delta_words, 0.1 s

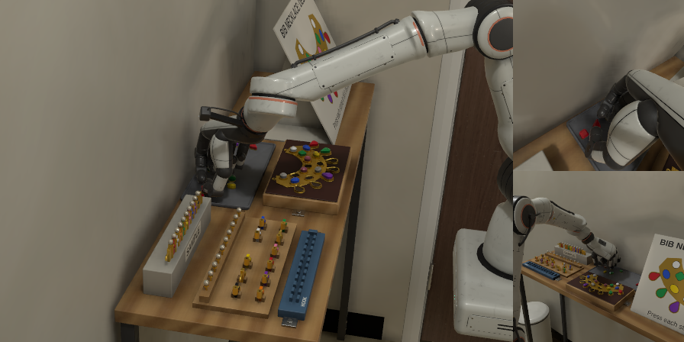R -73 825 1508, -24 97 -8, -33 0 94, 9, tips 25 45 155, 25 88 157, 9 62 106, -14 57 94, -30 55 85. Base. Camera 1685, 2 46 89, 100 -4 0

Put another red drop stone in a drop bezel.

R left 1 down 5 away 1 open 1t500499501i500500500m500500500r500500500l500500500 B500500500
